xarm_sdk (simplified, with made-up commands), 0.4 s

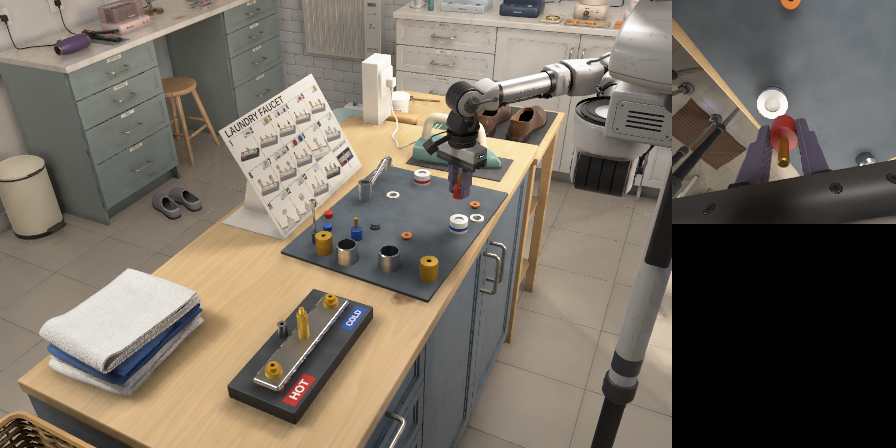R 555 -106 109, -1 0 -100, 94 -35 0, 26. Base. Camera 106 1108 838, 46 -70 -54, -85 -52 -5
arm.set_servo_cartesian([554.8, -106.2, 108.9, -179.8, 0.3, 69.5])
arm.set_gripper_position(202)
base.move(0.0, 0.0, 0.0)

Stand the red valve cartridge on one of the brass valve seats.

arm.set_servo_cartesian([568.4, 12.3, 135.1, -179.7, 0.2, 57.4])
arm.set_gripper_position(0)
base.move(-0.1, 0.0, 0.0)
